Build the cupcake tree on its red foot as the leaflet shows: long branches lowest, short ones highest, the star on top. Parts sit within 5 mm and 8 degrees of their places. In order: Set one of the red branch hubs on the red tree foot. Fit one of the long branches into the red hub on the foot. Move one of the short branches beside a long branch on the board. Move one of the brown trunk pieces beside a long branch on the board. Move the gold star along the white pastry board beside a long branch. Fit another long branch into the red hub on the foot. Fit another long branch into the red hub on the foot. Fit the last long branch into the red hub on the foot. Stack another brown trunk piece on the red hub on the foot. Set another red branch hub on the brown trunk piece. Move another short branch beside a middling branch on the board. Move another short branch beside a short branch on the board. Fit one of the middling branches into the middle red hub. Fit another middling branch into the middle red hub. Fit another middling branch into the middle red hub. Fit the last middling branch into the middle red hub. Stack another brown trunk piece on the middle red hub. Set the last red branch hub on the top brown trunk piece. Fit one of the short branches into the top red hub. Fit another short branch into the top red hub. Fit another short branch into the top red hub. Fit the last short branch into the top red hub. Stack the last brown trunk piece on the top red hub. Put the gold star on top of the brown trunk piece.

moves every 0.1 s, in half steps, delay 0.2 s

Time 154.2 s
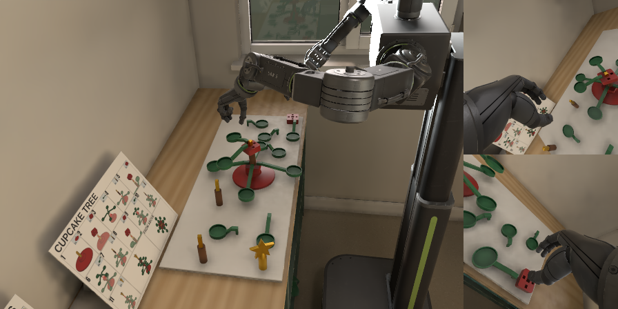C535 R551709647500600500402500519037t513515605i520564605m505564605r491533556l482533550e629618668 L492648510500600500584500446028t513481605i520441605m505441605r492466555l482468549e549594432

R505574498
R503552499
R503530499
hold
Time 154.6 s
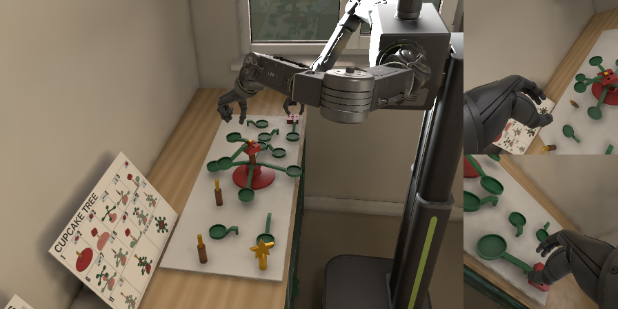C535 R551725646500600500402500519037t513515605i520564605m505564605r491533556l482533550e618624668 L492648510500600500584500446028t513481605i520441605m505441605r492466555l482468549e549594432

hold
hold
hold
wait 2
R501498498
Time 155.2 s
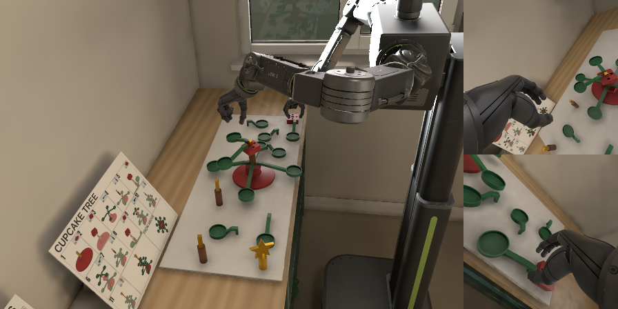C535 R551728646500600500402500519037t513515605i520564605m505564605r491533556l482533550e616627667 L492648510500600500584500446028t513481605i520441605m505441605r492466555l482468549e549594432

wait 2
R501506498t500505500i500495500m500495500
R501516498499502502500
R503526499t500505500i500495500m500495500
R503532499t500505500i500495500m500495500
R503530499t500504500i500495500m500495500
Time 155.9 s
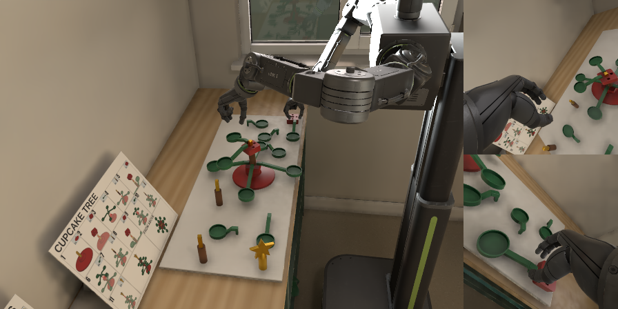C535 R551729646500600500402500520029t513518605i520560605m505559605r491533556l482533550e615627667 L492648510500600500584500446028t513481605i520441605m505441605r492466555l482468549e549594432

R503522499t500505500i500495500m500495500
R501512498t500505500i500495500m500495500
Rt500505500i500495500m500495500
R503502499t500505500i500495500m500495500
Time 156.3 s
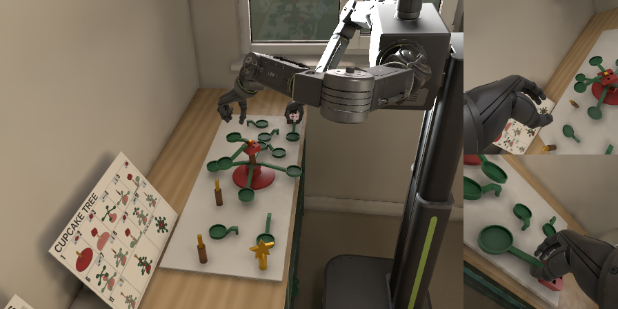C535 R551734646500600500402500520017t513524605i520553605m505553605r491533556l482533550e613631666 L492648510500600500584500446028t513481605i520441605m505441605r492466555l482468549e549594432

Rt500505500i500494500m500495500
Rt500505500i500494500m500495500
Rt500504499i499498499m500498499
Rt501510497i498496498m500497498r500501498l500500499
